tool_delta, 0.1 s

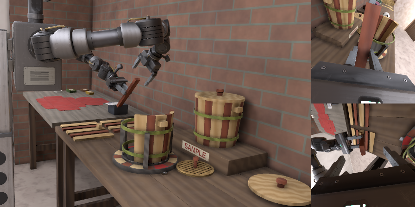R -66 160 1517, -47 77 44, 56 64 -52, 110. L -138 264 1587, 66 40 -63, -69 0 -72, 32. Base. Camera 1311, 1 20 98, 100 -6 0

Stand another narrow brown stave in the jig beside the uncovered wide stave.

R500500502500500500500 L500500500500500500468
